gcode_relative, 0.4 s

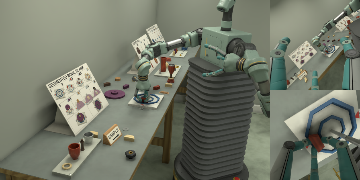R 537 -55 44, -11 -15 -98, -99 14 9, 24, tips 0 -19 145, 24 14 146, -13 5 144. L 347 335 395, 40 -91 -7, -92 -39 -5, 142, tips 0 82 147, 71 -41 147, -71 -41 147. Base. Camera 1177 1500 778, -32 -87 -37, -94 34 1

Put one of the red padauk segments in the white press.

T1 G91 G1 X0.3 Y0.0 Z-4.1 A0.0 B0.0 C0.0 S9.5
T1 M100 (thumb) 0.0 -1.6 0.4
T1 M100 (index) 11.1 5.4 4.2
T1 M100 (middle) -7.2 -1.7 2.2
